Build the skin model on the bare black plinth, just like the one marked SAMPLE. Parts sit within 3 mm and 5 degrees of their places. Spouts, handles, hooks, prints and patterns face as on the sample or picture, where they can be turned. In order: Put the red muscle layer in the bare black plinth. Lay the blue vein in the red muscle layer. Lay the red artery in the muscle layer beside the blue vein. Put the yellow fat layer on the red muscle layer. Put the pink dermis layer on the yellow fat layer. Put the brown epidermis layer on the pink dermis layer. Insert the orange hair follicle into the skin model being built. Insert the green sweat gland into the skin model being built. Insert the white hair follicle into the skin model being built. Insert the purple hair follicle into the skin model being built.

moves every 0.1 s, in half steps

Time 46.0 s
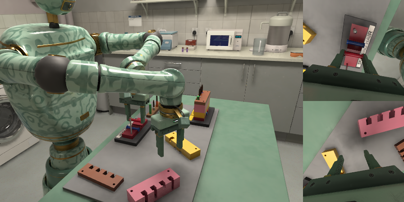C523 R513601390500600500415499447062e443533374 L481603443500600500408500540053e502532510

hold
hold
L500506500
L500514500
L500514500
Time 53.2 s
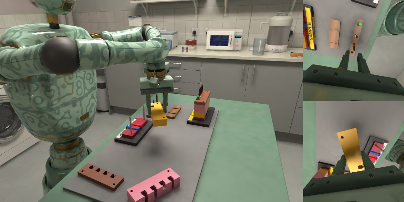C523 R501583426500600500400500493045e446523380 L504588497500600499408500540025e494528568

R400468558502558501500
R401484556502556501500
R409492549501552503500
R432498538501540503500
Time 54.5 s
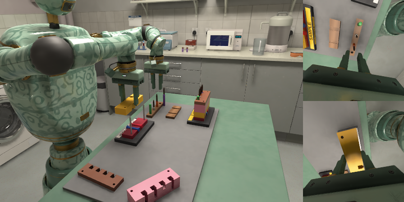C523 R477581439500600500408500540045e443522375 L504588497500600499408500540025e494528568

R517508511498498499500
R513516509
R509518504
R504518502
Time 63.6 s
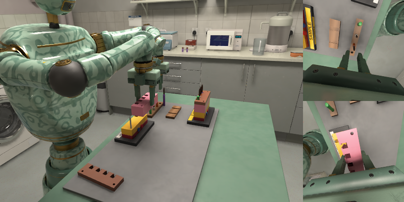C523 R492580436500600500592500461045e447538380 L504588497500600499408500540025e494527568

R487498505
R472498511
R455500518
R447502523
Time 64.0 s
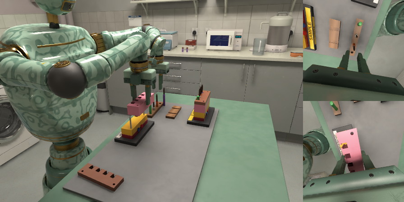C523 R487581439500600500592499461045e447539379 L504588497500600499408500540025e494527568

R457508519502500501500
R473514514
R488516505
R495518502
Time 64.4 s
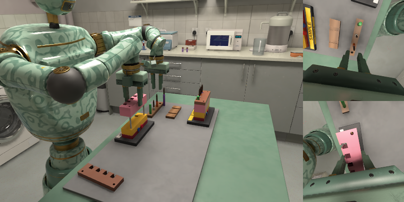C523 R481583441500600500592500461045e446542378 L504588497500600499408500540025e494527568

R498524499
R498532499
R499544502
R499546502
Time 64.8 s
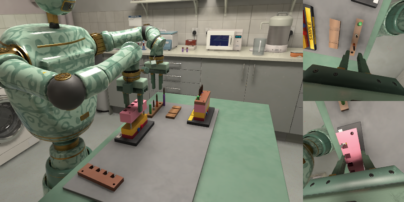C523 R481591441500600500592500461045e445547378 L504588497500600499408500540025e494527568

R497534501
R497520501
hold
hold
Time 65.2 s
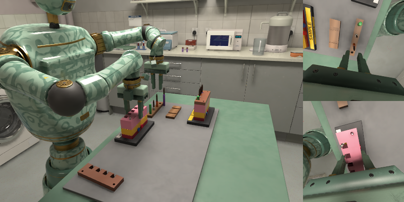C523 R481596441500600500592500460045e445550378 L504588497500600499408500540025e494527568

hold
R497498501500500500515
hold
hold
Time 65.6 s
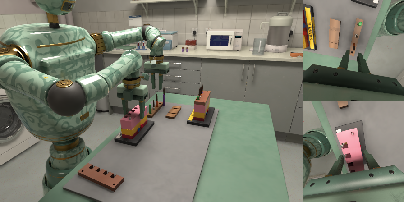C523 R480596442500600500592500460060e445550378 L504588497500600499408500540025e494527568

R500500500
R501492498
R500478500
R499456497500498500500
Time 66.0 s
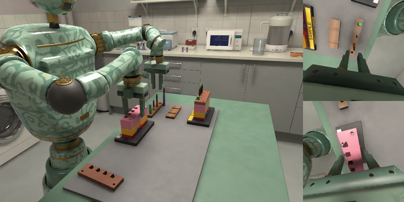C523 R481594441500600500592500460060e445549378 L504588497500600499408500540025e494527568

R496432494499494502500
R491432478500484500500
R481452453500470500500
R473484429500454500503
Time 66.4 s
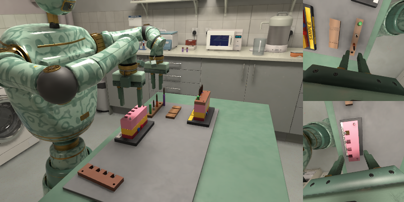C523 R478581434500600500597500476061e443540373 L504588497500600499408500540025e494527568

R466514410500442500500
R463534402500436500500
R463540402499434502500
R463542402499434502500
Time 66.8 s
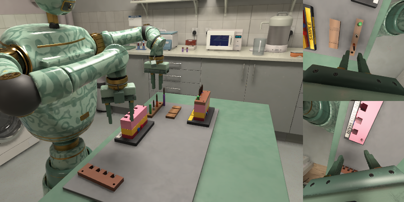C523 R471589413500600500597500524063e428539357 L504588496500600499408500540025e494528568

R465542403498436499500
R465542403498436499500
R465542403500434500500
R468540406500436500500
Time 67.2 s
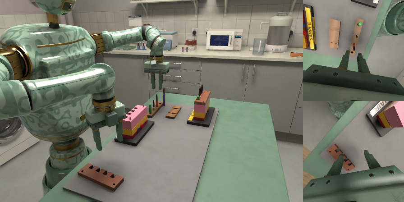C523 R464598392500600501575500566063e409539346 L504588497500600499408500540025e494527568

R468538411498440499500
R473530427498452499500
R482520451500468500500
R490510475499482502500
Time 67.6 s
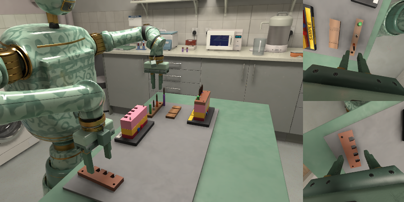C523 R459604378500600501551500586063e397540342 L504588496500600499408500540025e494527568

hold
R501500498498498499500
hold
hold
hold
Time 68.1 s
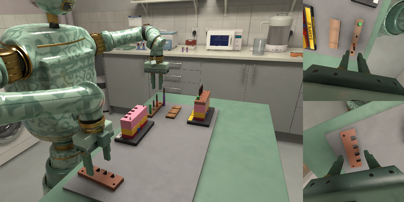C523 R459604377500600500549500587063e396540342 L504588497500600499408500540025e494527568

R498510499
R496522498500502500500
R497534496
R499538497
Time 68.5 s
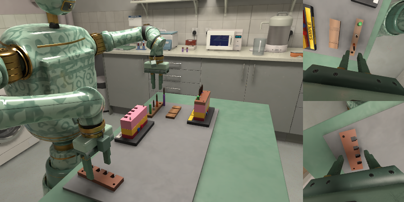C523 R459609377500600500550500587063e396542342 L504588497500600499408500540025e494527568

R498530499
R498516499
R498506499
hold
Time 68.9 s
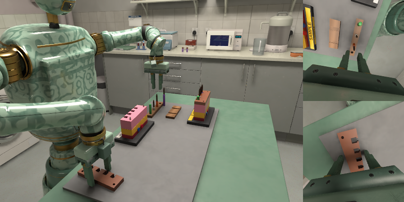C523 R459613377500600500550500587063e396544342 L504588497500600499408500540025e494527568

hold
R499498502500500500476
hold
hold
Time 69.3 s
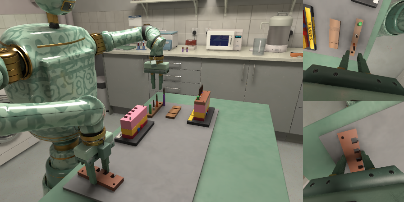C523 R459613377500600500550500587044e396544342 L504588497500600499408500540025e494527568

R500500500
hold
R500500500500500500494
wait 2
R500484500
R501466503500498500500
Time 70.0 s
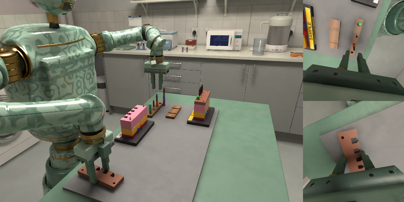C523 R459611377500600500550500587044e396543342 L504588496500600499408500540025e494527568

R504440515500490500500
R507420530500478500500
R516416554500456500500
R522428578500438500500
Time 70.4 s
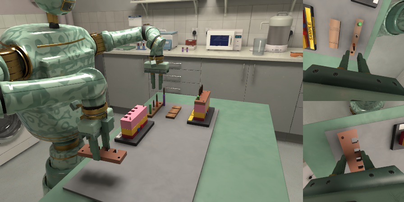C523 R461595386500600500527500596044e400537343 L504588496500600499408500540025e494527568

R526440593500428500500
R527448600502424501500
R529458604502420501500
R530468606500418500500
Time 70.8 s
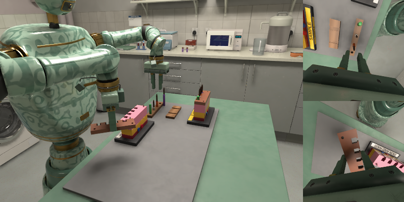C523 R467585407500600499470501595044e417529351 L504588497500600500408500540025e494527568

R532480607501414498500
R534490608503414499500
R534496603502418501500
R531498595501424498500
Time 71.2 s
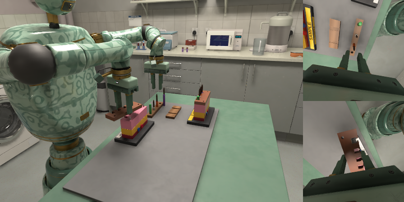C523 R474583430499600499419500559044e435525366 L504588497500600500408500540025e494527568

R521500570501444498500
R512500544503466499500
R506500519503484499500
hold
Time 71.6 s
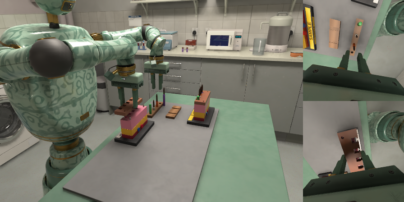C523 R477584438500600500408500539044e442523374 L504588497500600499408500540025e494527568

hold
R498498499
R500498500 L497500501
R508500506 L497510501
R516504512 L496522500
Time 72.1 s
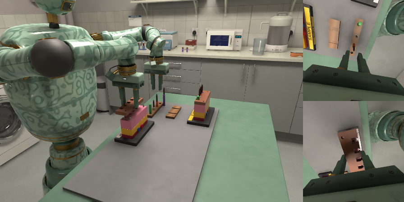C523 R478584439500600500408500540044e442523375 L504589497500600499408500540025e494528568

R518510513497500501500 L497536501
R515516510 L497546501
R508516506 L497548501
R501514503 L497544501501500498500
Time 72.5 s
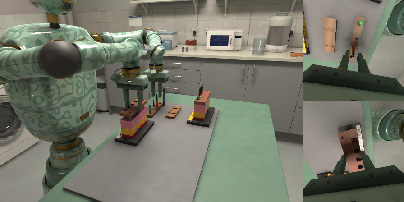C523 R481587441499600499408500539044e445525378 L503599497500600500408500540025e495533567

R498514499 L497528501
R498514499 L498514499
R500512500 L500506500
R500510500
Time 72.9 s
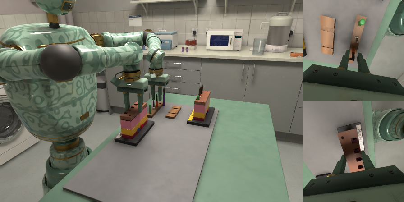C523 R481590441499600499408500540044e445527378 L503602497501600500408501540025e495535567

hold
R497502501
L498498499500500500476
hold
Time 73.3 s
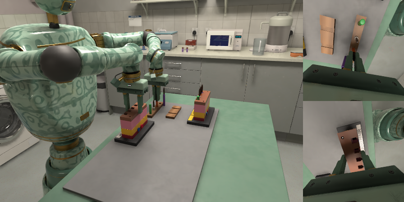C523 R481591441500600499408500540044e445527378 L503602497501600500408501540006e495535567

R498498499500500500500
hold
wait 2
R500500500500500500516
hold
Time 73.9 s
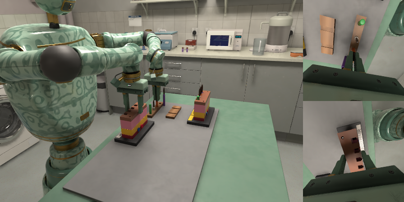C523 R481591441500600499408500540060e445527378 L503602497501600500408501540006e495535567

hold
hold
R497492501 L499492502
R499478502 L500478500
R494466490 L497456496
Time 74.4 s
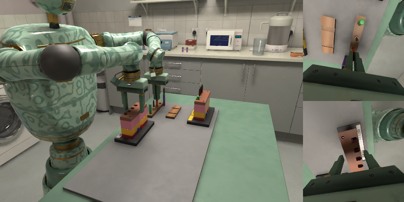C523 R481589441500600499408500540060e445526378 L503600497501600500408501540006e495534567

R485462471 L494432490
R474464445500500500540 L485416475
R464470418500500500540 L477408455
R458478404500500500528 L470410439
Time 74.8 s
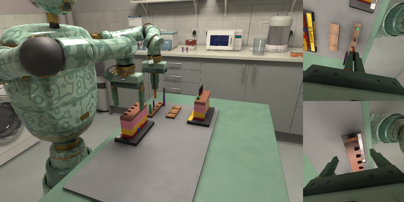C523 R476581430500600499408501540100e437521368 L501584492501600500408501540006e496525563

R454482397 L463420426499500502500
R454482397 L457442414
R452482398 L453466406
R453484397 L449488399
